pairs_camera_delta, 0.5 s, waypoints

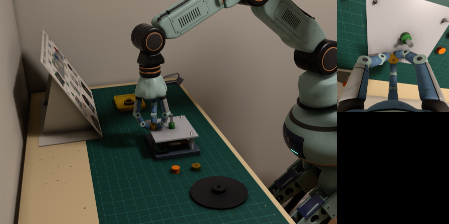R -45 33 1308, 4 92 40, -8 40 -91, 18, tips 0 -16 146, 17 4 146, -14 9 146. Base. Camera 621, -3 -92 -40

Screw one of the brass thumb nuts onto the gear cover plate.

position x=+0 y=+0 z=-1 rotation rx=+2.4 ry=+58.4 rz=+25.2 grip=-15 thumb thumb_x=+0 thumb_y=+18 thumb_z=-9 index index_x=-28 index_y=-4 index_z=-14 middle middle_x=+22 middle_y=-15 middle_z=-15 | base forward=+0 left=+0 turn_left=+0.0
